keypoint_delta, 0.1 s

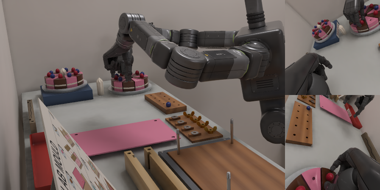R -91 402 1689, 0 100 0, -21 0 -98, 15, tips 15 25 124, 15 68 125, 6 42 72, -10 40 66, -22 39 59. L -103 324 1395, 0 100 0, 67 0 -74, 53, tips 15 -1 124, 15 -93 125, 6 -44 74, -10 -40 66, -21 -39 59. Base. Camera 1337, -2 28 96, 100 7 0

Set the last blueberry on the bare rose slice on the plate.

R502485497t500500500i500500500m499501500r500500499l500500500 L500500500503500497497500503t500501500i500500500m500500500r500500499l500500500 B500500500
